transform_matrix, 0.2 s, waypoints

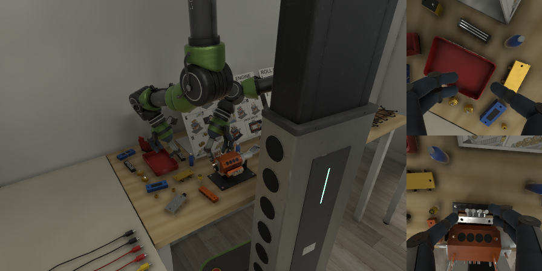R 219 85 860, 0 0 -100, 26 -97 0, 54, tips 0 -36 146, 12 31 146, -12 39 147. L 330 259 850, 18 -8 -98, -89 -44 -13, 48, tips 0 33 130, 12 -32 131, -12 -32 131. Base. Camera -519 488 1421, 79 -36 -50, -43 -90 -3
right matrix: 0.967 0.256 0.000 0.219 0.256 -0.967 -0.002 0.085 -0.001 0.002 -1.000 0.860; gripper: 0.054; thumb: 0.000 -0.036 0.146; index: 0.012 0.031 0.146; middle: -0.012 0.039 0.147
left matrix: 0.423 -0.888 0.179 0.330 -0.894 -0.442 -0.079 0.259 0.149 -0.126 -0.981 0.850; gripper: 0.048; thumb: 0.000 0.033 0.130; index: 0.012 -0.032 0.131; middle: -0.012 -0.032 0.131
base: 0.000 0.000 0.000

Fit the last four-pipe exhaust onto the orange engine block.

right matrix: 0.967 0.256 0.000 0.220 0.256 -0.967 -0.002 0.087 -0.001 0.002 -1.000 0.858; gripper: 0.039; thumb: 0.000 -0.031 0.145; index: 0.012 0.032 0.146; middle: -0.012 0.031 0.146
left matrix: 0.423 -0.888 0.180 0.330 -0.893 -0.442 -0.080 0.258 0.151 -0.127 -0.980 0.851
